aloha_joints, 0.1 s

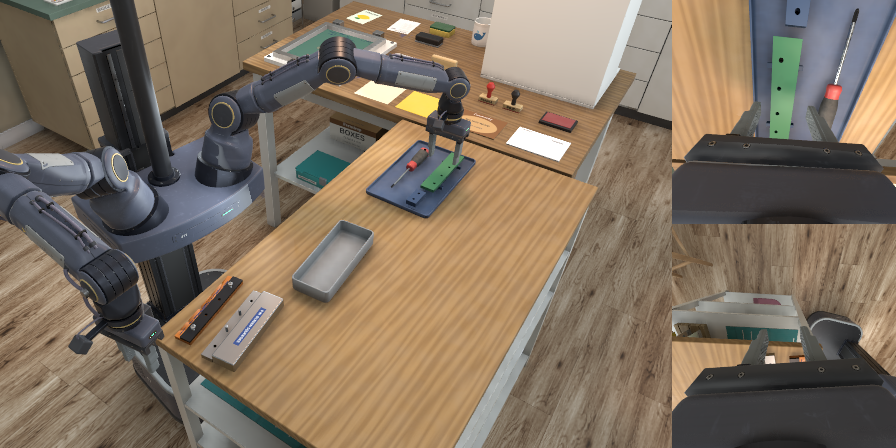R joints 42 41 47 73 -49 80 -101, 532 -384 112, 0 0 -100, -95 -32 0, 46. L joints 20 49 -44 48 19 76 50, 499 593 79, 1 0 -100, -98 -18 0, 65. Torso joints 507. Camera 1221 -571 996, -53 53 -66, 71 71 1
[0.354, 0.857, -0.767, 0.834, 0.337, 1.332, 0.880, 0.59, 0.729, 0.709, 0.822, 1.277, -0.860, 1.398, -1.761, 0.42, 0.507]

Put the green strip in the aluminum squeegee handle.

[0.358, 0.864, -0.765, 0.832, 0.339, 1.326, 0.880, 0.59, 0.729, 0.709, 0.822, 1.277, -0.860, 1.398, -1.761, 0.42, 0.507]
